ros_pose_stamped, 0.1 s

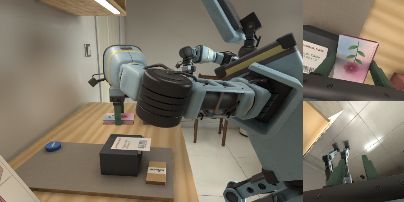R 473 -298 991, -25 1 -97, -1 -100 -1, 41. L 474 397 980, 0 0 -100, 58 -82 0, 76. Base. Camera 43 860 1228, 52 -81 -29, -84 -54 1
right_pose: {position: {x: 0.4734, y: -0.2977, z: 0.9905}, orientation: {x: -0.992, y: 0.004, z: 0.124, w: 0.004}}
right_gripper: {position: 0.0405}
left_pose: {position: {x: 0.4740, y: 0.3972, z: 0.9797}, orientation: {x: 0.953, y: 0.304, z: 0.001, w: 0.001}}
left_gripper: {position: 0.0762}
base: {forward: 0.0000, left: 0.0000, turn_left: 0.000}

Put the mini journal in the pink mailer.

right_pose: {position: {x: 0.4734, y: -0.2978, z: 0.9906}, orientation: {x: -0.992, y: 0.004, z: 0.123, w: 0.004}}
left_pose: {position: {x: 0.4481, y: 0.3470, z: 0.9798}, orientation: {x: 0.952, y: 0.305, z: -0.003, w: 0.003}}
left_gripper: {position: 0.0735}
base: {forward: 0.0001, left: 0.0000, turn_left: 0.000}
